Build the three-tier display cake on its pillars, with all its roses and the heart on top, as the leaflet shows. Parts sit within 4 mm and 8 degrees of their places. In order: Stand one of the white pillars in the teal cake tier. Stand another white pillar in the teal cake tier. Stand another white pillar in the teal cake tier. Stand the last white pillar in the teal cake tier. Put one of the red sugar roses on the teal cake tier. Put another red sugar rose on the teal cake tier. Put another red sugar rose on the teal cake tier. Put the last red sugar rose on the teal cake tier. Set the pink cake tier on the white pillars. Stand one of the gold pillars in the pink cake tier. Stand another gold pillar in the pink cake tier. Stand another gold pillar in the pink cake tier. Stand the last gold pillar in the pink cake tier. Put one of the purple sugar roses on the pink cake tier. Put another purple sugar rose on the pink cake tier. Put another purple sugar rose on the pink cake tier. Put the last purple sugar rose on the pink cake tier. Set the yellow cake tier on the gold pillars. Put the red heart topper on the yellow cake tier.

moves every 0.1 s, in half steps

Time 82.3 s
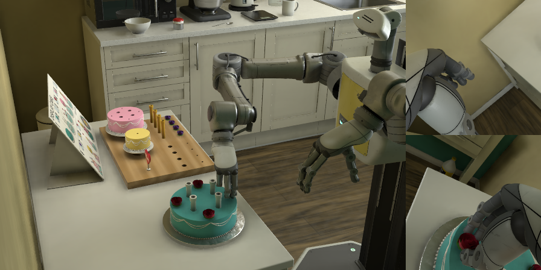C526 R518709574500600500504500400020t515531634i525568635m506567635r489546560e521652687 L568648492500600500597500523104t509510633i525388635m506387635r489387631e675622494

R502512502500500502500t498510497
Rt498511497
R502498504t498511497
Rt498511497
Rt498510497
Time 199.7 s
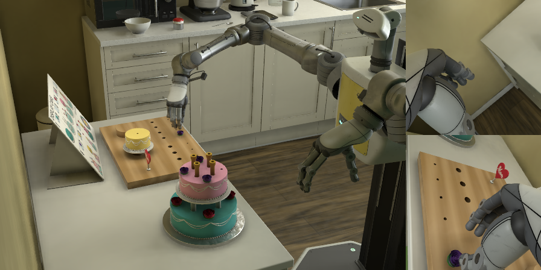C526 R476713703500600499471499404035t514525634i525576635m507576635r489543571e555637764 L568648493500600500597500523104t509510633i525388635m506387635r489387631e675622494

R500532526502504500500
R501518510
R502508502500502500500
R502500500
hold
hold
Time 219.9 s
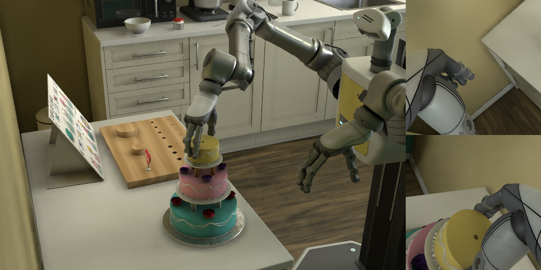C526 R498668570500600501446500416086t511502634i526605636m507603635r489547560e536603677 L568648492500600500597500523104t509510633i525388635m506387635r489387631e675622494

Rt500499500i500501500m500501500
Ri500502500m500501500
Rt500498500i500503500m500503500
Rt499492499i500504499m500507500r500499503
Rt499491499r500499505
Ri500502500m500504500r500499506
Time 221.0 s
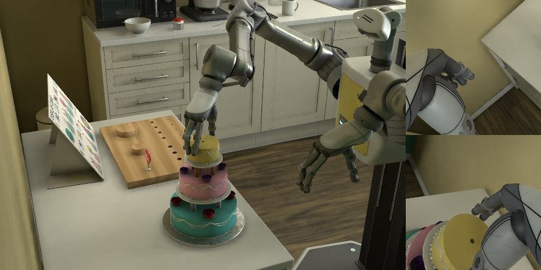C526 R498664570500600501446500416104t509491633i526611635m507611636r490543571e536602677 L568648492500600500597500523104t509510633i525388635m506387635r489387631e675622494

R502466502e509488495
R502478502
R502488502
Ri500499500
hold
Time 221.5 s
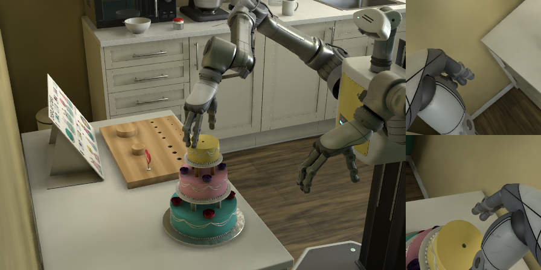C526 R498659570500600501446500416104t509491633i526611635m507611636r490543571e538600677 L568648492500600500597500523104t509510633i525388635m506387635r489387631e675621494

hold
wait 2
R499486508498506500500t501505501i500495501m500497500
R492474517498510500500t501509501i500491501m500494500
R474480542500514502500t502511500i500489500m500491499
R458494566500518502500t502510500i500490500m500490500
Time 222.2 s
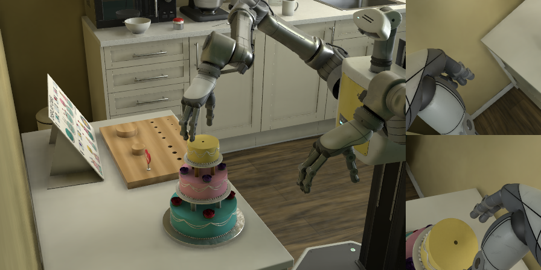C526 R495656574499600500441500420087t510500634i526601636m507605635r490543571e538598680 L568648492500600500597500523104t509510633i525388635m506387635r489387631e675621494

R446508581500518500500t502509500i500491500m500490500e495502548
R441518587500516498500t502509500i500490500m500489500e493508550
R444526585500514500500t502510500i500490500m500489500e489514549
R444530585500514500500t502510500i500490500m500489500e487518549
R444530585500514500500t502510500i500490500m500490500e489520547
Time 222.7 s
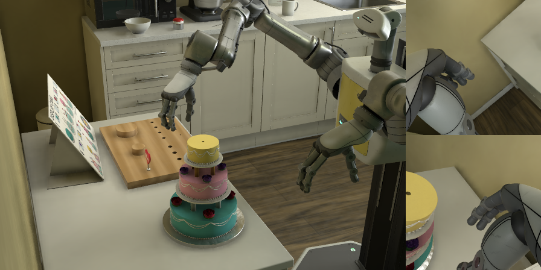C526 R480661596500600500429500429055t513515634i526586636m507588635r490543571e536600695 L568648492500600500597500523104t509510633i525388635m506387635r489387631e675622494

R446532583500514500500t502509500i500490500m500490500e490522543
R446536583500516500500t501509500i500490499m500489500e490524539
R446538581500516500500t501509500m500489500e490524537
R446542581500516502500t501508500i500494500m500495500e489528533
R448548577500518502500t500503500m500496500e489530529
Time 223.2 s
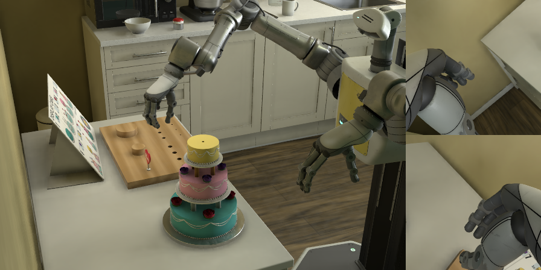C526 R464672618500600499420499440026t515529634i526572635m507572635r490543571e534606707 L568648493500600500597500523104t509510633i525388635m506387635r489387631e675621494

R451558574500520500500i499500500m500499500e488532523
R454564566500520500500t500503499i499498499m500496499
R462576559500520500500t500500501i500499500m500499500
R469582547500518502500t500501500m500499500
R479578532500516502500t500506498i500497499m500497499r500501499
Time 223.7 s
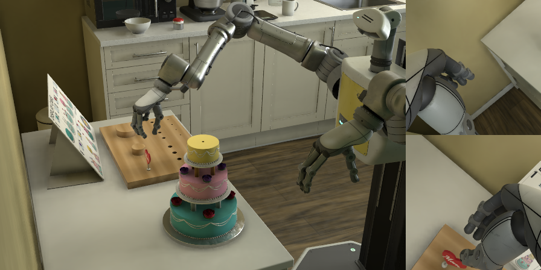C526 R452691635500600499410500456022t515531634i525570635m507569635r490543571e530616713 L568648493500600500597500523104t509510633i525388635m506387635r489387631e676621494

R490568519500514500500t500501500i501500500m500501500r500500501e485536493
R497550510500510502500i500501500r500500501e489524491
R500530504
R502514502
hold
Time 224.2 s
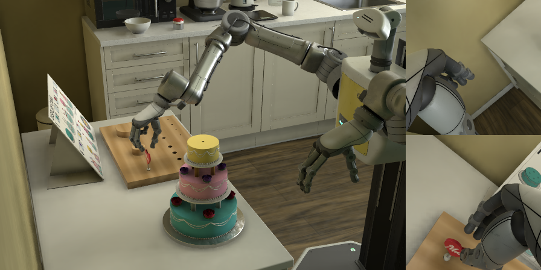C526 R451703637499600500407499463022t515532634i525570635m507570635r490543572e528622713 L568648492500600500597500523104t509510633i525388635m506387635r489387631e676621494

hold
hold
R502510504t501504500i500498500m500497500
R502522504500502498500t501506500i500496500m500495500
R502530504m500495500
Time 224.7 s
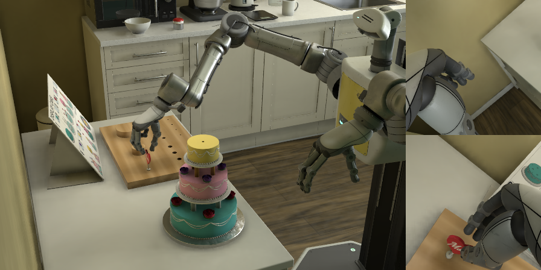C526 R451707637500600500407500463014t516536634i525567635m507566635r490543572e527623712 L568648493500600500597500523104t509510633i525388635m506387635r489387631e676621494

R502530502t501505500i500496500m500495500
R502526502t501504500i500496500m500495500
R502518500t501504500i500496500m500495500
Rt501504500i500496500m500495500
R502502502t501504500i500496500m500495500
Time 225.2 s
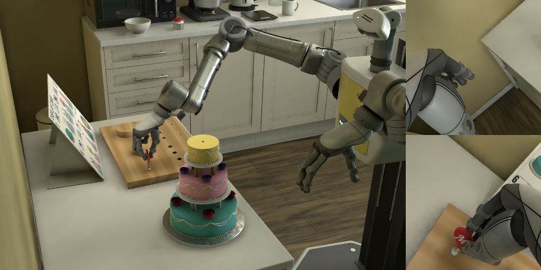C526 R451712637500600500407500463003t517541635i526561635m507559636r490543572e526628712 L568648493500600500597500523104t509510633i525388635m506387635r489387631e676621494

Rt500499500i500495500m500499500
Rt500504498i500499499m500498498r500500499
Rt501510497i499498499m499496498r500500497
Rt502515495i499497498m499494497
Rt501514495i499495498r500500497
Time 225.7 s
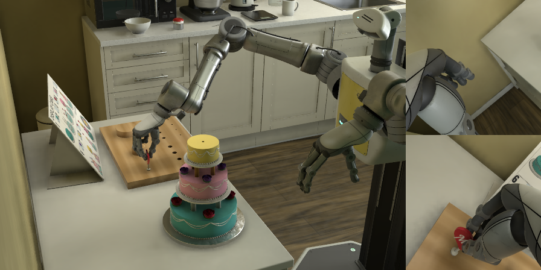C526 R450712637500600500407500463001t517543634i526561635m507558635r490543569e526628712 L568648492500600500597500523104t509510633i525388635m506387635r489387631e676621494

R502496502t501513496i499494498r500500497
R502484502t501512496m500493497r500500497
R502468502t501512496r500500497
R504458502t501512496r500500497e507474495
R504450502t501512496r500501497e509468493
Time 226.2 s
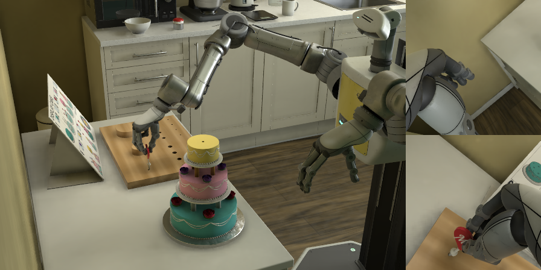C526 R451707637500600500407500463000t517543634i526561635m507558635r490543564e527624713 L568648493500600500597500523104t509510633i525388635m506387635r489387631e676621494

R504432498t501512496r500501497e513462493
R505412494500502500500t501512496e515458493
R511400489500504500500t501512496r499501498e517450490
R518396482500504500500t501512496e520446484
R525398470500504500500t501512496r500502499e520448476
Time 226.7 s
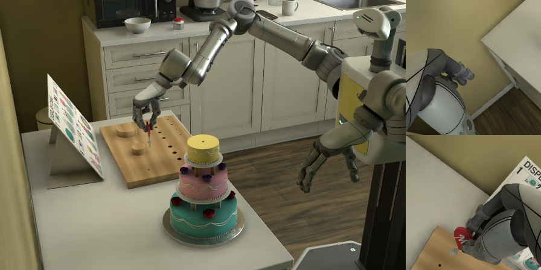C526 R453681634500600499406500466000t517543634i526560635m507558635r489545561e532611711 L568648493500600500597500523104t509510633i525388635m506387635r489387631e676621494

R530402463500506500500t501512496
R537408453502506500500t501512496
R541416446502506498500t501512496
R546426438500504500500t501512496
R551434431500504500500t501512496e519462446
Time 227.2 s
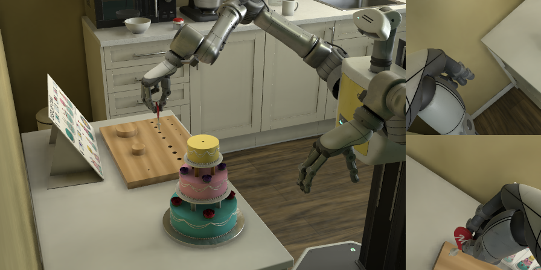C526 R463660620500600500405500470000t517543634i526560635m507558635r489547560e538599703 L568648492500600500597500523104t509510633i525388635m506387635r489387631e675622494

R557444427500506500500t501512496e520462438
R560450423500506500500t501512496e518468435
R560456421t501512496e518474435
R558458421500502500500t501512496e519478431
R558460421500504500500t501512496e521482430
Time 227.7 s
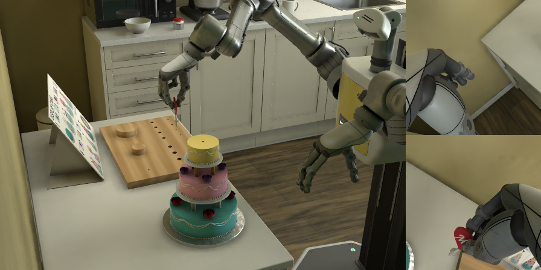C526 R479646596500600500403500475000t517543634i526560635m507558635r489547560e544590687 L568648492500600500597500523104t509510633i525388635m506387635r489387631e675622494

R562462420t501512496e523484426
R562466420500504500500t501512496e525488424
R560470419t501512496e528492422
R555480427500504500500t501512496
R548490440498504500500t501512496
